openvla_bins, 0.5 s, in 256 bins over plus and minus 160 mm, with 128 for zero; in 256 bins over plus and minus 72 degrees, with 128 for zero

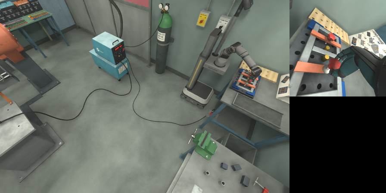R 1176 -183 1345, 2 56 83, 93 -31 19, 34, tips 12 16 104, 18 62 105, 3 62 105. Base. Camera 1325, -2 -56 -83

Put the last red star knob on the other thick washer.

128 128 129 128 128 128 59 129 129 127 128 128 128 128 128 128 128 128 128
